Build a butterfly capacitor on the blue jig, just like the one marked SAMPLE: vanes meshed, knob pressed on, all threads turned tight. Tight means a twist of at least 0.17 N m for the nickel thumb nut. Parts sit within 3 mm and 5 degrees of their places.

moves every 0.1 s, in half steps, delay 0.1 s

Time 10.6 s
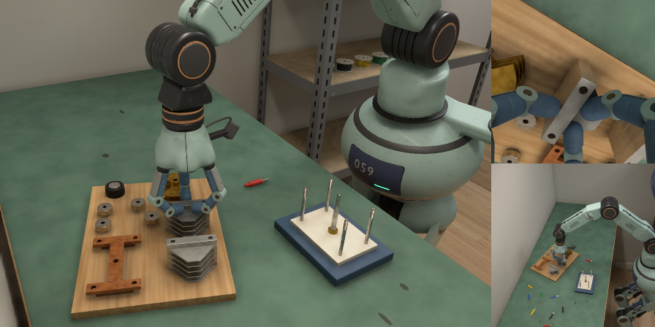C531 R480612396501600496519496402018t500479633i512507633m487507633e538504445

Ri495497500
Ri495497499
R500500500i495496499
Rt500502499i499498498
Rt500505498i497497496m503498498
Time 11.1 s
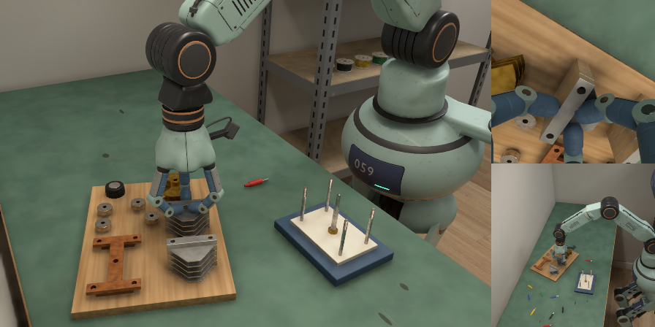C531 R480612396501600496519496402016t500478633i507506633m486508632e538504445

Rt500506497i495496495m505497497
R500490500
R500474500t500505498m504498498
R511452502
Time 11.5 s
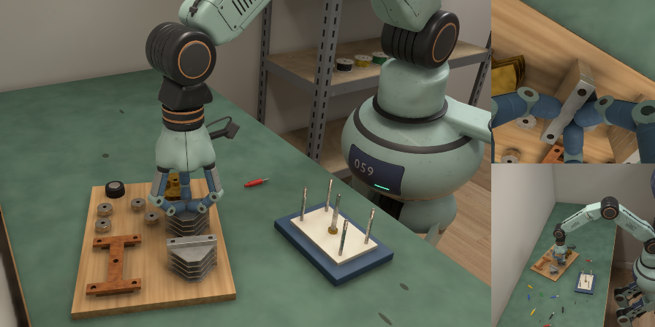C531 R480612396501600496519496402011t500480632i505506632m489507630e538503445

R527432505500496500500
R556434508500490500500m501499500
R588458514500484500500
R611480516502480500500
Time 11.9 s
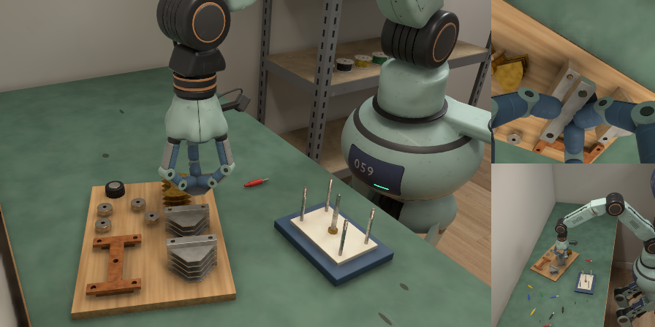C531 R486599397501600495523495403010t500480632i505506632m490507630e545495449

R621492518502474498500
R626498519500472498500
R626500521500474498500
R614504519502478498500
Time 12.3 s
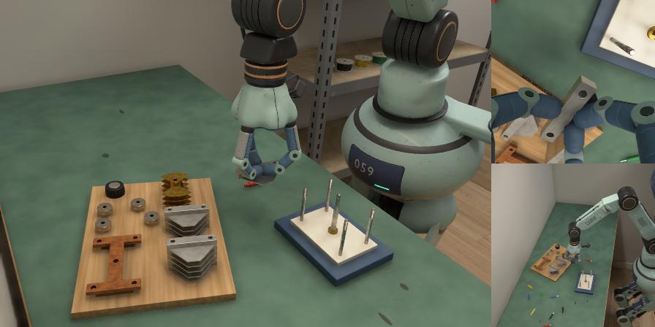C531 R512596400501600495540495408010t500480632i505506632m490507630e560483456

R592508513502484498500
R561512509502490498500
R531518504500494498500
R513516502
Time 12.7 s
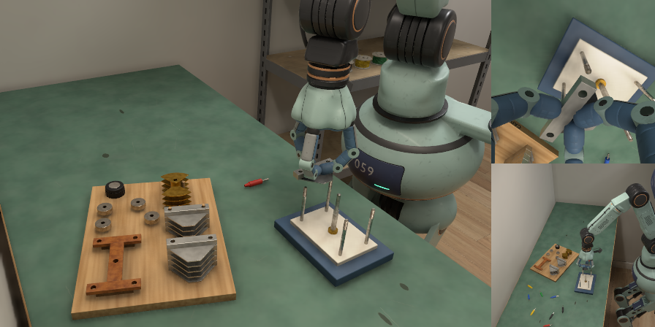C531 R532598403502600496551496414010t500480632i505506632m490507630e568478461

hold
R500502500
hold
hold
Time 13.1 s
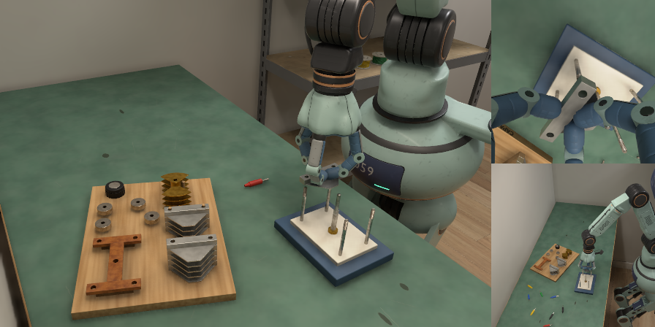C531 R534600404502600496552495415010t500480632i505506632m490507630e568479460

R500502498498498502500
R499506496494496509500
R501508496490496512500
R502506498493498507500
R498504500
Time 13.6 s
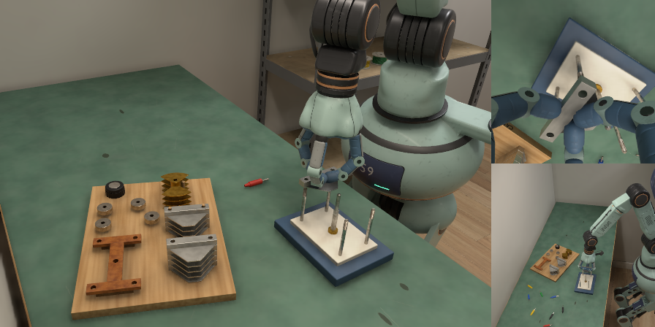C531 R534601403497600492554495416010t500480632i505506632m490507630e569478461

R498508500
R500510500
R500510500
R500512500
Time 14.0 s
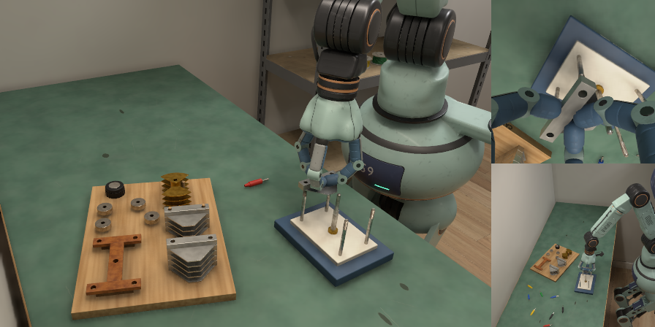C531 R534603403496600491554494416010t500480632i505506632m490507630e569478460

R500512500
R500510500i498494497
R500510500
R500512500
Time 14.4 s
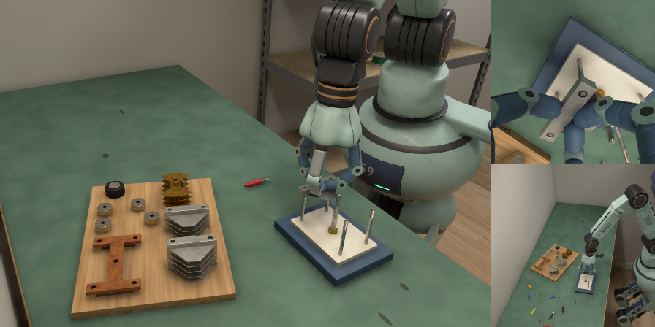C531 R534605403496600491554494416010t500480632i505506632m490507630e568479459

R500512500
R500510500
R500510500
R500512500
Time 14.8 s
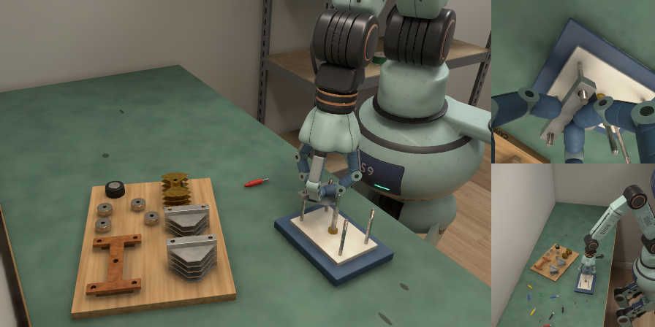C531 R534608403496600491554494416010t500480632i505506632m490507630e567480457

R500512500
R500510500
R500510500
R500512500
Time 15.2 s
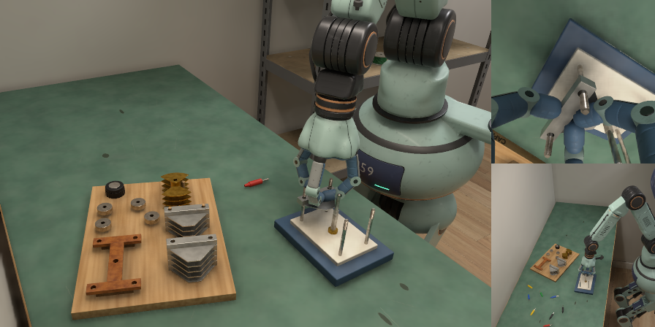C531 R534610403496600491554494416010t500480632i505506632m491507630e566481456

R500512500
R500510500
R500510500
R500512500
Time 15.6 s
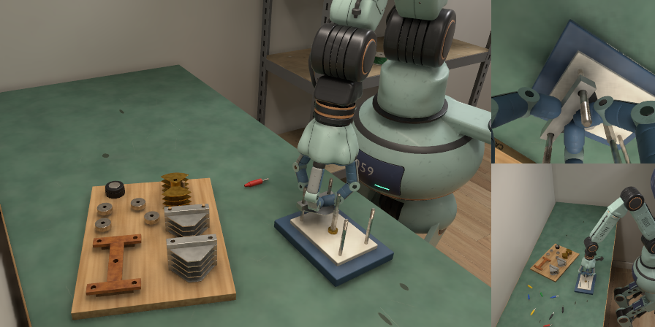C531 R534613403496600491554494416010t500480632i505506632m491507630e565482454

R500512500
R500510500
R500510500
R500512500
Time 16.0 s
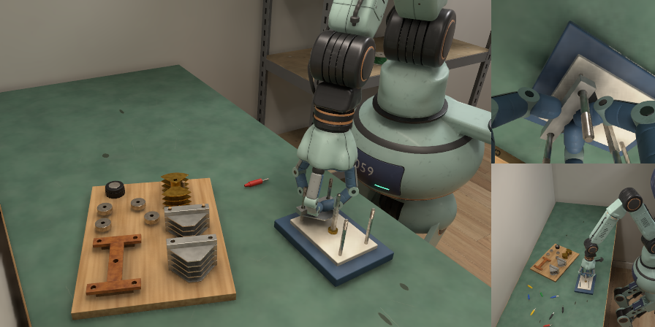C531 R534615403496600491554494416010t500480632i505506632m491507630e564483453

R498512500
R498510500
R500510500i497495497
R500512500
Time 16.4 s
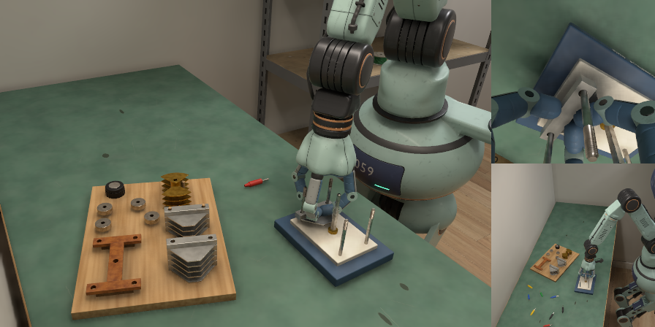C531 R534618403496600491554494416010t500480632i505506632m491507630e563484451

R500510500
R500506500
hold
hold
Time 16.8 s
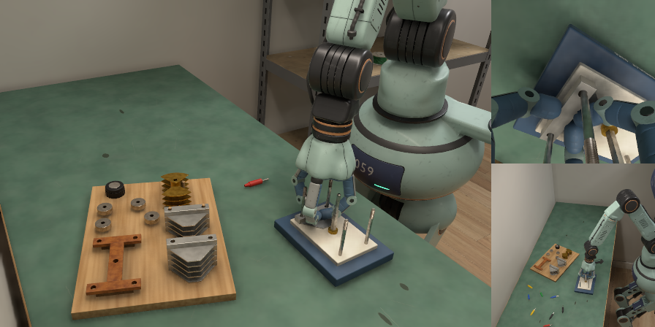C531 R534619403496600491554494416010t500480632i505506632m491507630e562485450

Rt500503499i498496498
R500500500t500501500i499499500
R500498500t500499500i501501500m499501500
R500496500t500496500i503502500m497502500
R500480500t500494500i506503500m494503501
R500460500t500492500i517507500m491505502
R500436500t500497500i514505500m492504502
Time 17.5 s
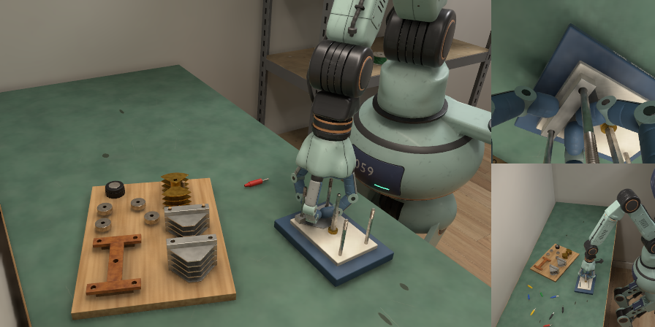C531 R534617403496600491554494416016t500477633i507508632m488508630e563484452

R500420500t500501500i510503500m494503501
R498420498t500503500
R489434494500502500500
R465462478502506500500
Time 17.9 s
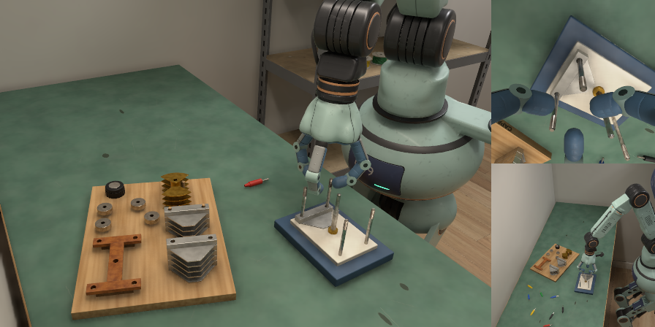C531 R533601403496599491554494416033t500474633i521513632m480512632e569478461

R438484461502512498500
R410498446503518495500
R392502437503524495500
R385506430503528495500
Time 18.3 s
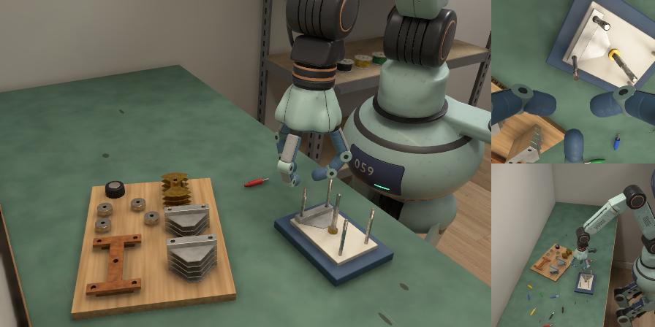C531 R521596395497600492547495412033t500475633i521513632m480512632e564482456

R383514430501530496500
R390532433502526498500
R401548441502520498500
R426546455500514498500
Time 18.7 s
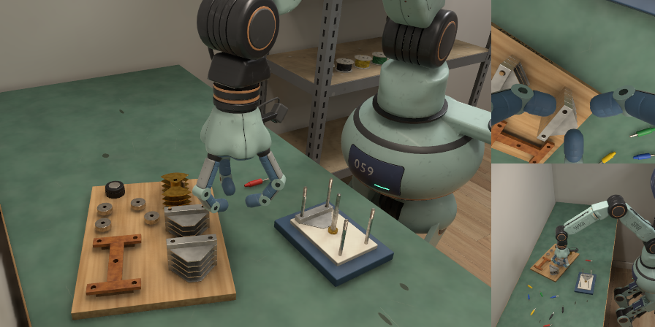C531 R496600381500600495527495404033t500475633i521513632m480512632e548498442

R454534472498508500500
R479516488498504502500
hold
R500500498
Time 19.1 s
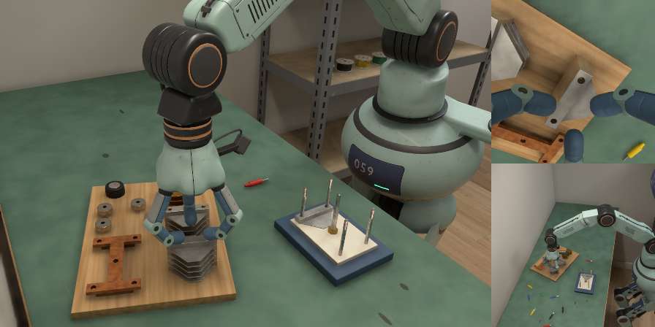C531 R484607375501600496520496402033t500475633i521513632m480512632e539511435

hold
R500502500
R500510500
R500520498500502500500
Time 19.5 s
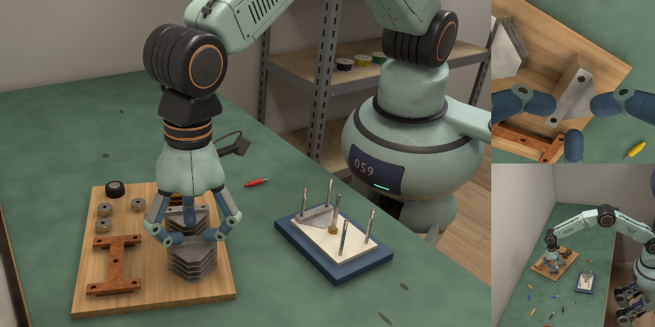C531 R484607374501600496520495402033t500475633i521513632m480512632e539511435

R500522498
R500518498
R500512500
R500506500
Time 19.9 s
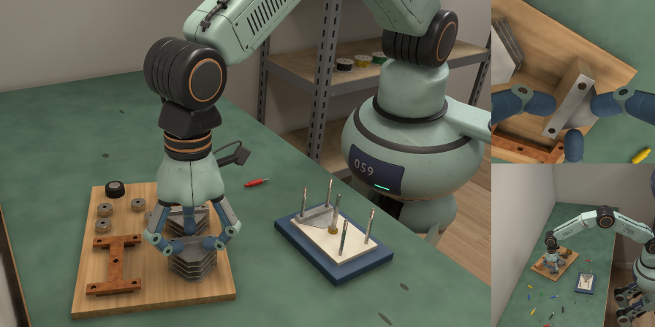C531 R484611374501600496519496402033t500475633i521513632m480512632e539513434

hold
hold
hold
Rt500506500i496497501m503497501
hold
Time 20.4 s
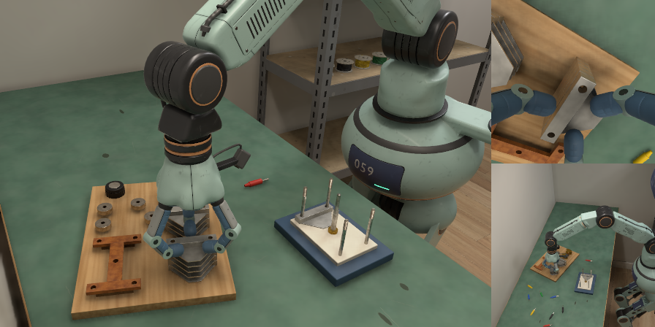C531 R484612374501600495519495402033t500475633i521513632m480512632e538513434

R500502500i496497500m504497500
Rt500499500i495497500m505497500
Ri495497500m505497500
Ri495497500m505498500
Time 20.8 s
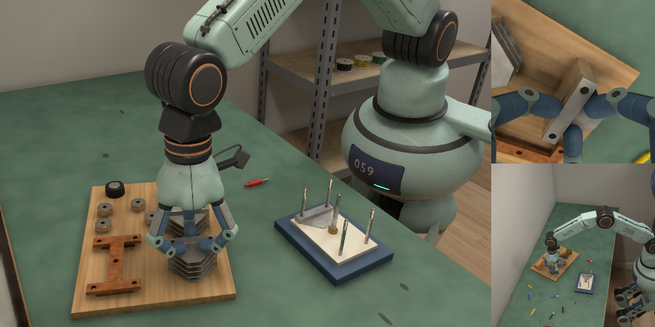C531 R484612374501600495519495402022t500479633i516509633m484509633e538513434

Ri495497500m505497500
Ri495497500m505497500
Ri495497500m505497500
Ri495497499m505497499
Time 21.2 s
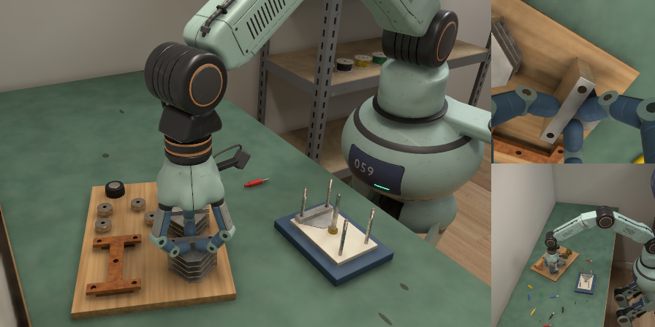C531 R484612374501600495519495402015t500478633i510506633m490506633e538513434

Ri495497499m500500499
Rt500502499i497498499m501499499
Rt500505498i498498497m503497497
Rt500507497i496496496m507495496
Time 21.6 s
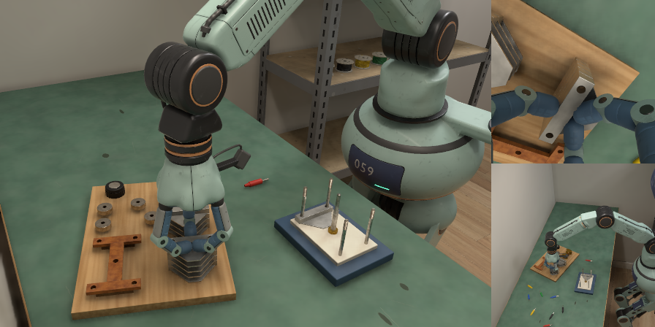C531 R484612374501600496519495402011t500478633i507505633m491506633e538513434

R500490502m506496496
R500474502500502500500
R509454502500516500500
R519434503500538500500
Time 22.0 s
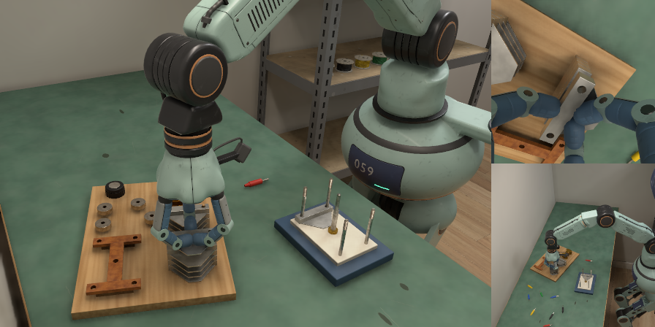C531 R484608374501600496517495402009t500479633i507505633m493505633e539512434

R536434506500562500500
R553454510500586500500
R568478514502598498500
R583492517502602498500
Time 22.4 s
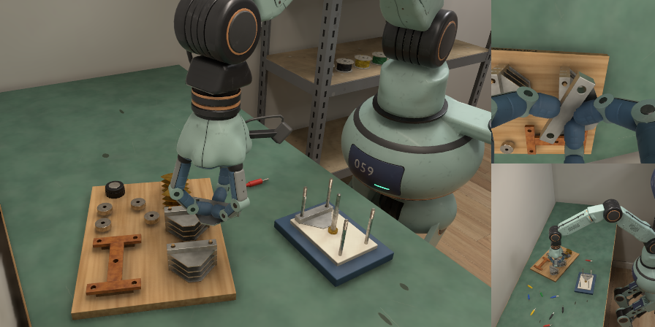C531 R494597376498600496464495407009t500479633i507505633m493505632e546501439

R589498518500602500500
R591500518500604500500
R591500518500606498500i496495496m503495497
R591500518500606498500
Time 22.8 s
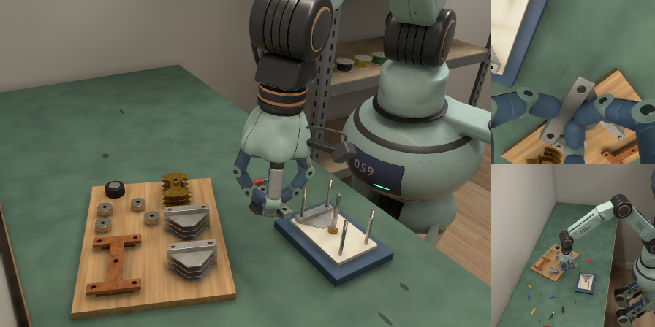C531 R513596379495600498409495459009t500479633i507505633m494505632e557491443

R591500518500606498500
R589500518502604498500
R583498517502604498500
R572498513500602498500
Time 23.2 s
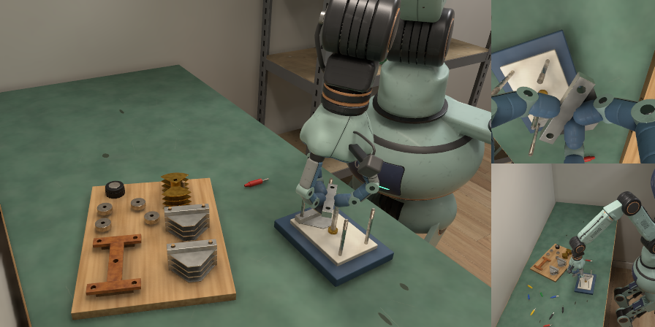C531 R533596383495600502407495536009t500479633i507505633m493505632e565485447

R553504510500588498500
R536514507500568498500
R523520504500546500500
R508522500500520500500
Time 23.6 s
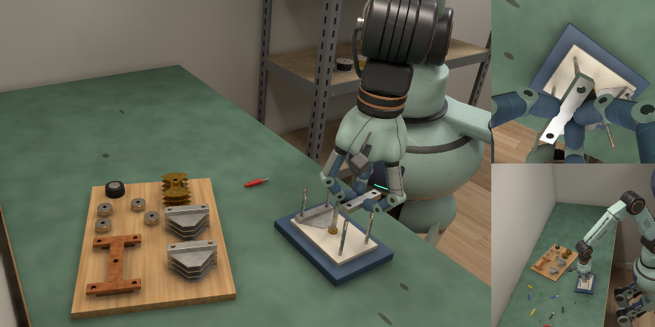C531 R544598385497600503443496582009t500479633i507505633m493505632e569483449

R502518502
hold
hold
hold
R500500500502500500500
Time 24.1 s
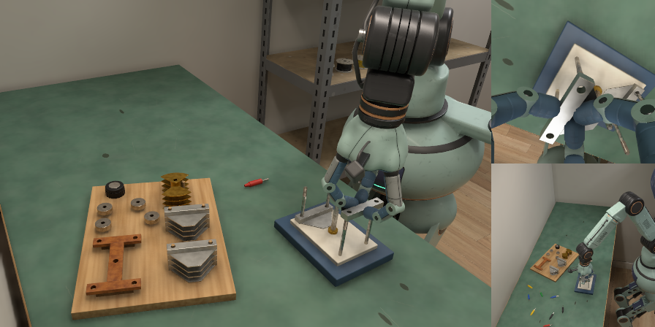C531 R544601385497600503448496585009t500479633i507505633m493505632e569484447

R498502500
R498504500502500502500
hold
R500504500
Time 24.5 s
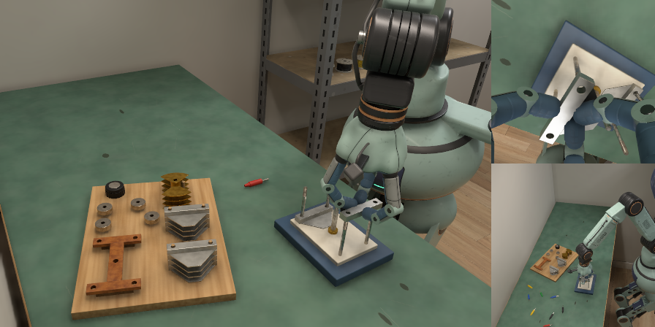C531 R544602385497600505448494585009t500479633i507505633m493505632e569485447

R500508500m502495498
R500512500
R500512500
R500510500i495496496m504496496
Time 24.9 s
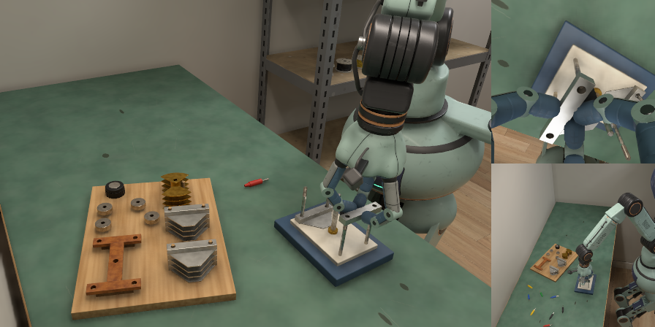C531 R544603385497600505448494585009t500479633i507505633m493505632e569485446

R500510500
R500512500
R500512500
R500512500
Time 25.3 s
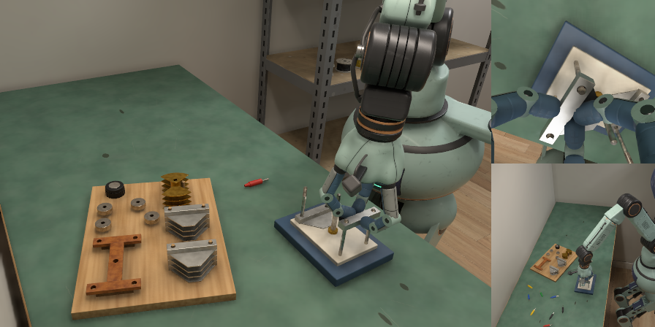C531 R544606385497600505448494585009t500479633i507505633m494505632e568486444

R500510500
R500510500
R500510500
R500510500
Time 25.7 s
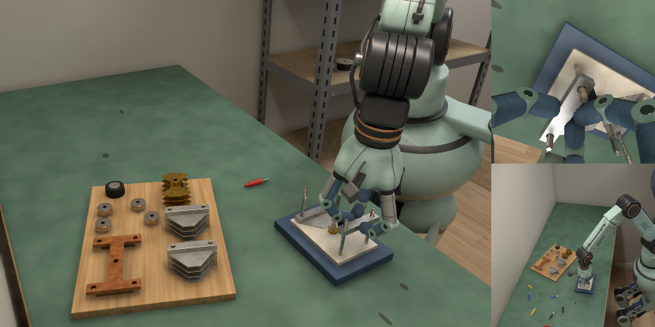C531 R544608385497600505448494585009t500479633i507505633m494505632e567487443

R500512500
R500512500
R500512500
R500510500
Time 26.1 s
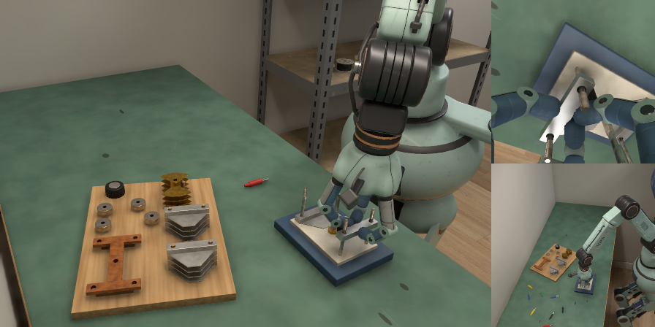C531 R544611385497600505448494585009t500479633i507505633m494505632e567488442

R500512500
R500512500
R500510500
R500510500
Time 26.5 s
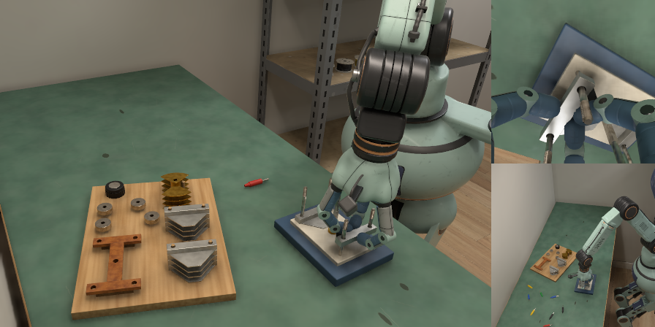C531 R544613385497600505448494585009t500479633i506505633m494505632e566489440

R500512500
R498512500
R498510500
R500510500
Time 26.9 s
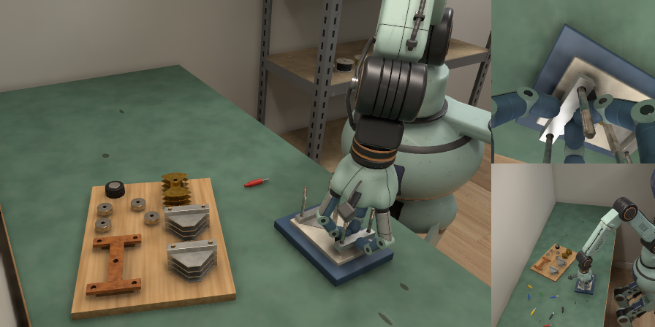C531 R544616385497600505448494585009t500479633i506505633m493505632e566490439

R500512500
R500512500
R500510500
R500510500
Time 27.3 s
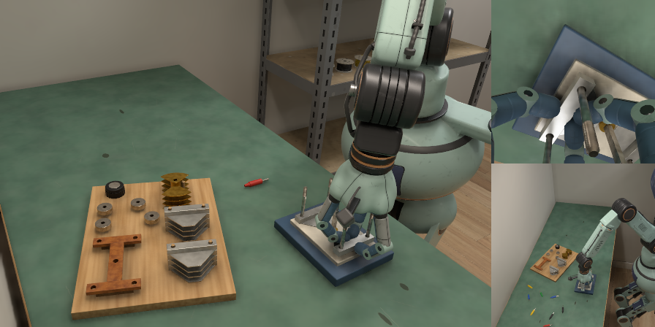C531 R544618385497600505448494585009t500479633i506505633m494505632e565491438

R500508500
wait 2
Rt500503499i497497498m503497498
R500500500t500501500i499499500m501499500
R500498500t500498500i501501500m499501500
R500496500t500496500i503502500m497502500
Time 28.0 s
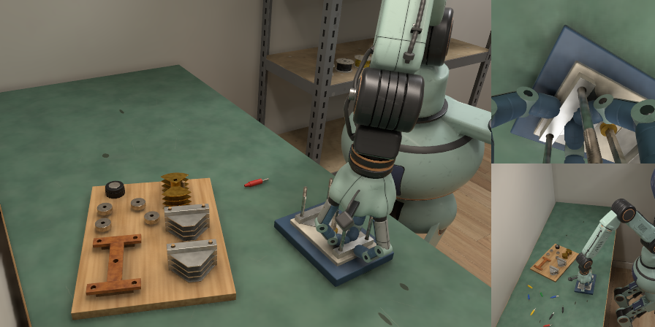C531 R544619385497600505448494585009t500479633i506505633m493505632e565492437

R500482500t500494499i508504499m492504499
R500464500t500494500i511505500m489505500
R500440500t500499500
R500424500t500504500
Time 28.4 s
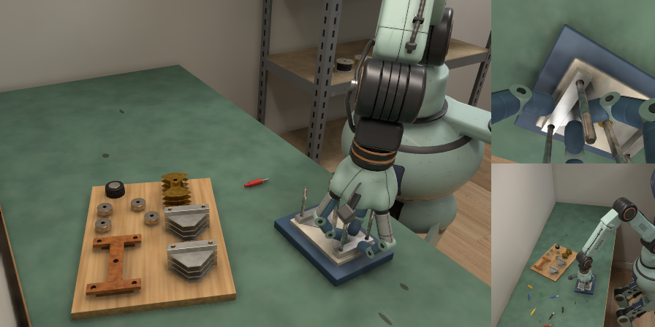C531 R544615385497600505448494585023t500473632i513509632m487509632e566490440

R498422500t500505500i503501500
R493432503t500504500
R474456511m499500500
R449480522500498498500
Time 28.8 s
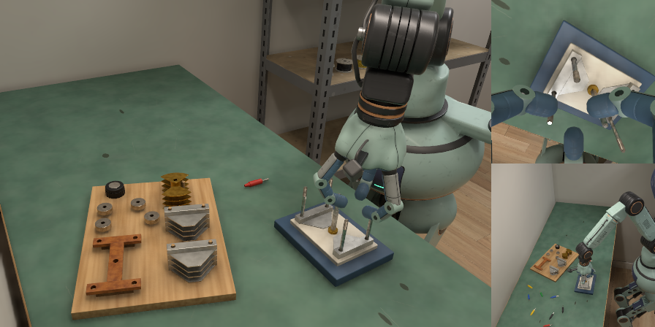C531 R543599386497600505448494585028t500477633i519511633m482511632e569484448

R419494534498496498500
R398500544498494500500
R385500550498492500500
R382500553500492498500
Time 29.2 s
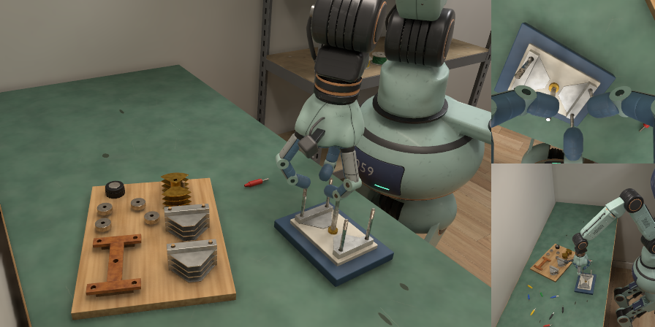C531 R527596393498600503445496584028t500478633i519511633m481511633e565483452

R384500552500490498500
R381504551498490500500
R381516551498490500500
R383528550498492500500
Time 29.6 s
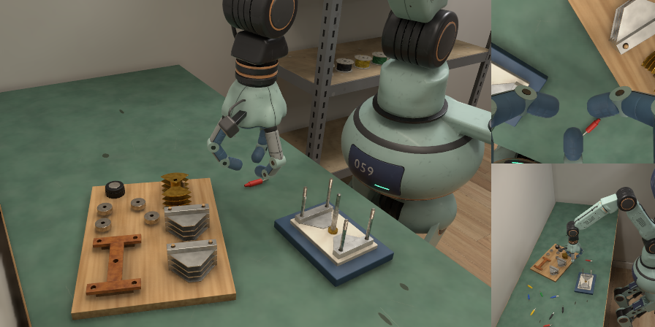C531 R502597405499600502440498580028t500478633i519511633m481511633e555486454

R393544547498494500500
R404554542498494500500
R430548529
R459532518500498502500
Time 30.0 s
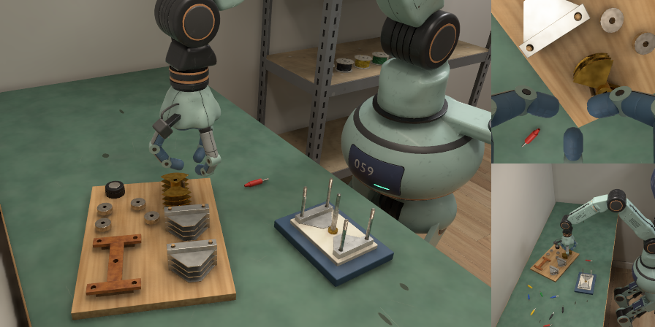C531 R478605416501600500435501576028t500478633i519511633m481511633e540496454

R481514508
hold
hold
hold
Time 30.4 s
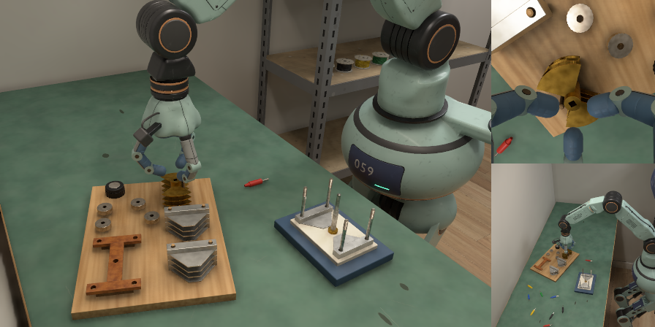C531 R472609418500600500435500576028t500478633i519511633m481511633e536499454

hold
R502512500
R502522500
R500522500
R500518500
